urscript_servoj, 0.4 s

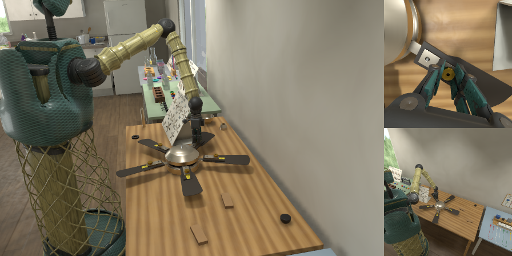R joints 116 21 -41 114 -96 29 -47, 434 -651 861, 1 0 -100, 96 29 1, 23. Torso joints 783. Base. Camera -1207 -1509 1708, 81 44 -39, 46 -89 -4
servoj([2.0171, 0.3611, -0.7136, 1.9838, -1.6700, 0.4999, -0.8137])
rq_move(202)
set_torso([0.783])
set_base([0.000, 0.000, 0.0000])

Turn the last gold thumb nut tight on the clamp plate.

servoj([1.9782, 0.3257, -0.7345, 1.9793, -1.6413, 0.5561, 0.0132])
rq_move(224)
set_torso([0.785])
